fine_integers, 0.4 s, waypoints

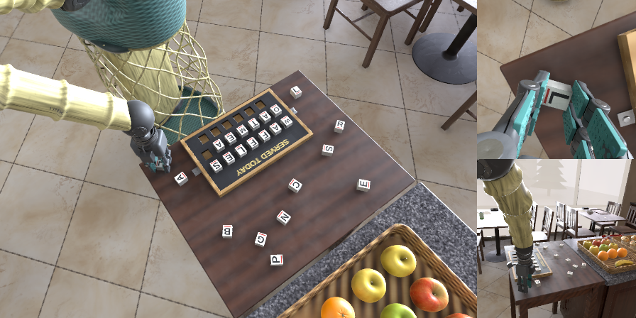R 466 -401 901, 0 0 -100, 83 55 0, 29. Base. Camera 950 -596 1768, -31 35 -89, 80 60 -4
46645,-40132,90086,14845,27637,-46,2942,0,0,0

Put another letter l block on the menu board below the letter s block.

47509,-39080,93262,16035,26977,-21,2056,3,1,3
